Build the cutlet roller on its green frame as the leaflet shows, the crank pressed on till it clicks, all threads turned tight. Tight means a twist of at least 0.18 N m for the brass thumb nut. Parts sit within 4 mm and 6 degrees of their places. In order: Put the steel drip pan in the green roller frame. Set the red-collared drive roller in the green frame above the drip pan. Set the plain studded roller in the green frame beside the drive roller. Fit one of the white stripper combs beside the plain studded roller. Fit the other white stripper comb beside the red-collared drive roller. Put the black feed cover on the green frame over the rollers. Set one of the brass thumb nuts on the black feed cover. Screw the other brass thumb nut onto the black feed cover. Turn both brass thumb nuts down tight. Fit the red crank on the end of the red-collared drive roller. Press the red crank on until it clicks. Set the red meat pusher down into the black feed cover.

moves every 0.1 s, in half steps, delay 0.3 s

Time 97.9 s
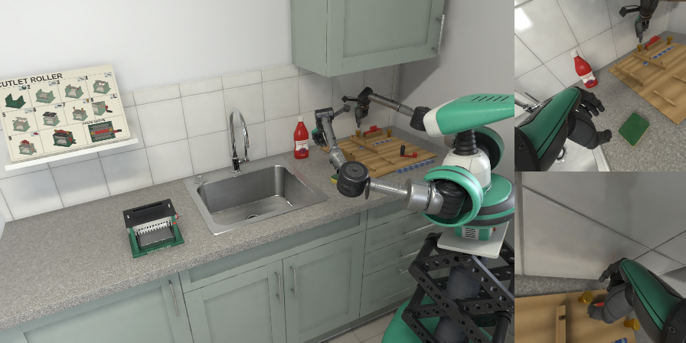C528 R633697751502600500512500599032t515514624i515579625m506543574r490540566l479539560e682661659 L572673631530595507524499403037t515479625i521427625m504428626r487427622l473425609e571657525

R502544499t500505500i500496500
R502530499t500504500i500496500
R499518498t500504500i500496500
R500510500t500504500i500496500
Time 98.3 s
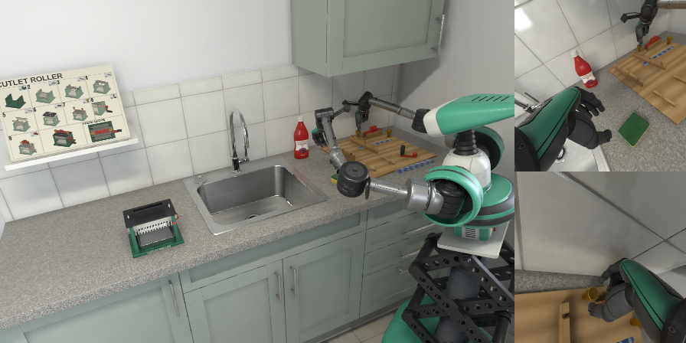C528 R634706750501600499513501599025t515519624i516575625m506543574r490540566l479539560e686666661 L572673631530595506524499403037t515479625i521427625m504428626r487427622l473425609e571657525

Rt500504500i500496500
Rt499504500i499496500
Rt499504500i499496500
Rt500505500i500496500
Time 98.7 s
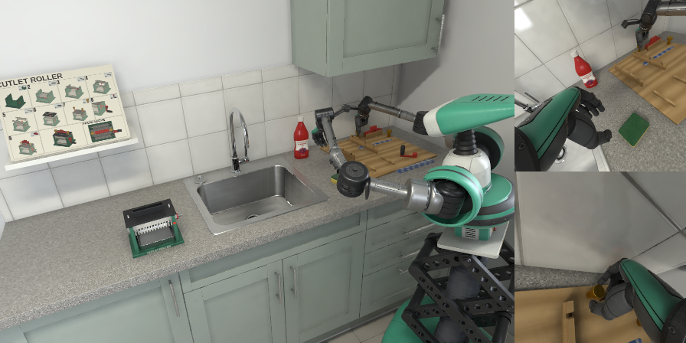C528 R634710750501600499513501599018t515524625i516570625m506543574r490540566l479539560e686668661 L572673630530595507524499403037t515479625i521427625m504428626r487427622l473425609e571657525

Rt500502500i500497500
Rt501504499i501495499l500500499
Rt501509497i501490497m500500497r500500497l501500497
Rt501513496i502487496
